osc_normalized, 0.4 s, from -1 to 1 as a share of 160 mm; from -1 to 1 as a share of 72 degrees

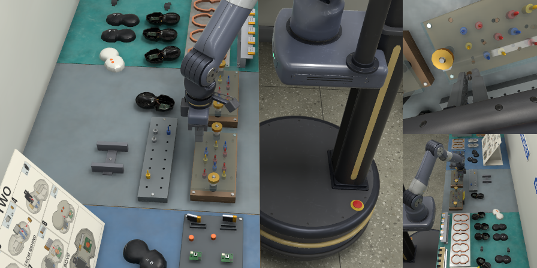R 374 401 862, 0 0 -100, 2 100 0, 10. Base. Camera 318 1344 1902, 4 -67 -74, -100 -6 0

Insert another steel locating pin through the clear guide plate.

[-0.002, -0.001, 0.036, 0.000, 0.000, 0.000, 0.54, 0.000, 0.000, 0.000]
